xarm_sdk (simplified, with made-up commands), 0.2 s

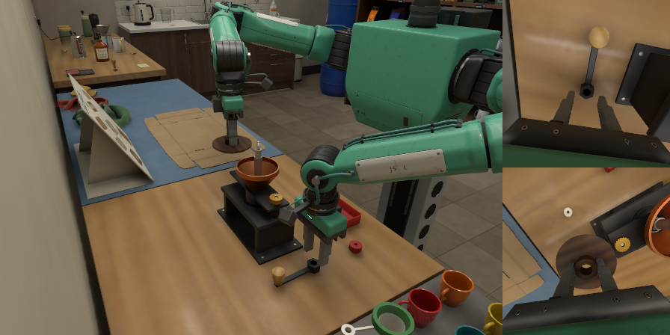R 580 -140 190, 0 1 -100, 39 92 1, 36. L 577 198 48, -4 0 -100, -8 -100 0, 40. Base. Camera 1009 592 568, -49 -73 -48, -83 55 1
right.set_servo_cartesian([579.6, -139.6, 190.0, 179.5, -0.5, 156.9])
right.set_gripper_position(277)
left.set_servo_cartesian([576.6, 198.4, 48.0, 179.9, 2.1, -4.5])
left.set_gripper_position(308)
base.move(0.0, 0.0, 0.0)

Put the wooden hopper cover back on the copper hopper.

right.set_servo_cartesian([572.7, -98.8, 236.7, 179.5, -0.6, 157.0])
right.set_gripper_position(1)
left.set_servo_cartesian([576.4, 198.5, 48.4, 179.9, 2.1, -4.5])
base.move(-0.1, -0.2, 0.0)
